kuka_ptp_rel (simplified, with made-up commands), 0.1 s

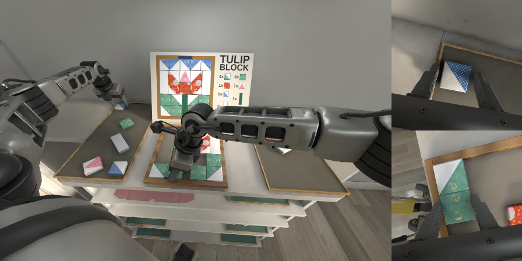R joints 90 -14 -102 82 -79 58 -23, 292 220 31, -16 33 -93, 90 43 0, 48. L joints 66 70 -63 43 83 -65 -2, 473 686 30, 33 17 -93, 45 -89 0, 56. Torso joints 330. Base. Head 29 42. Camera 113 40 410, 65 36 -67, 48 -87 0

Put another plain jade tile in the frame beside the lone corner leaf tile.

R: PTP_REL {A1 0.10, A2 0.06, A3 -0.12, A4 0.24, A5 -0.26, A6 -0.23, A7 0.24}
R: GRIP(60.3)
L: GRIP(31.4)
